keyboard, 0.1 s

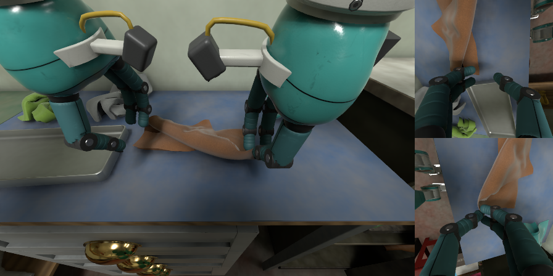R 70 143 142, 0 97 23, -1 -23 97, 0, tips 0 -9 146, 12 2 147, -12 1 147. L -120 140 170, 2 98 20, -26 20 -94, 32, tips 0 26 146, 12 -23 147, -12 -23 147. Base. Head 0 43. Camera 1049, 0 68 73, 100 0 0

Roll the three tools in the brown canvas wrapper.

L> d1 r1 w5 k1 e4 j1 z6
